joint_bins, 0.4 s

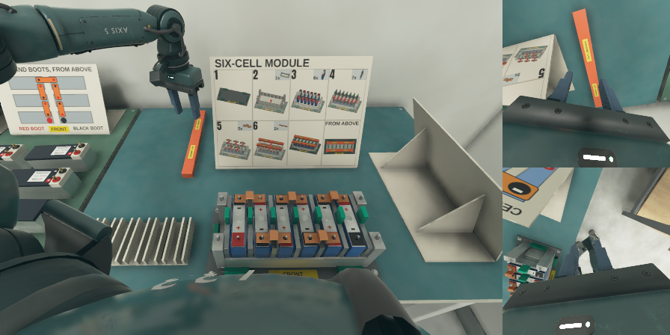R joints 122 73 -115 126 -79 90 -99, 350 -300 183, 0 0 -100, -50 -87 0, 29. L joints 110 57 -118 78 -77 81 16, 515 409 145, 0 -1 -100, 2 100 -1, 49. Torso joints 404. Base. Head 24 47. Camera 102 32 491, 62 28 -73, 41 -91 0

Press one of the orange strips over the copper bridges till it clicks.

128 128 128 128 128 128 128 68 92 104 119 78 140 98 174 114 128 128 128 128 128 128
